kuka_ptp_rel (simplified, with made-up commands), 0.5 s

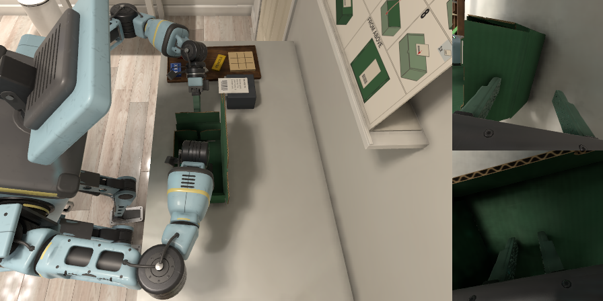R joints 123 20 -96 101 -91 84 -97, 477 -40 15, 0 0 -100, 3 100 0, 30. L joints 106 65 -74 108 -58 62 -148, 483 202 84, -1 -74 -67, 2 67 -74, 76. Torso joints 324. Base. Camera 507 -408 898, 7 48 -87, 100 -9 3

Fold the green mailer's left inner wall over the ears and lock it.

R: PTP_REL {A1 -0.01, A2 0.06, A3 0.00, A4 0.03, A5 0.00, A6 -0.02, A7 -0.03}
L: PTP_REL {A1 5.32, A2 -8.90, A3 -5.35, A4 3.77, A5 -12.09, A6 -2.94, A7 15.40}
L: GRIP(63.8)
